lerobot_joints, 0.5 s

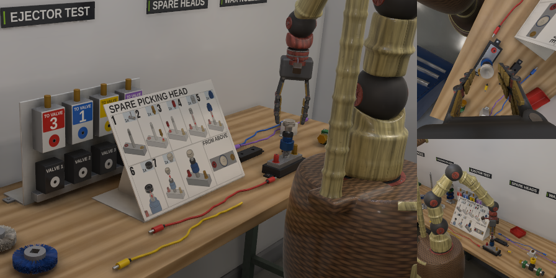R joints 18 -6 36 112 0 37 22, 428 -129 170, 1 0 -100, 65 76 0, 60. Torso joints 275. Base. Camera -799 1128 692, 75 -58 -33, -60 -80 6
{"j1.pos": 18.2, "j2.pos": -5.7, "j3.pos": 36.2, "j4.pos": 111.7, "j5.pos": 0.2, "j6.pos": 37.2, "j7.pos": 22.4, "grip.pos": 46, "t1.pos": 275.1, "forward.pos": 0.0, "left.pos": 0.0, "turn_left.pos": 0.0}

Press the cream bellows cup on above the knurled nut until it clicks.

{"j1.pos": 18.4, "j2.pos": -9.1, "j3.pos": 31.7, "j4.pos": 111.2, "j5.pos": 0.7, "j6.pos": 46.2, "j7.pos": 21.9, "grip.pos": 46, "t1.pos": 275.1, "forward.pos": 0.0, "left.pos": 0.0, "turn_left.pos": 0.0}
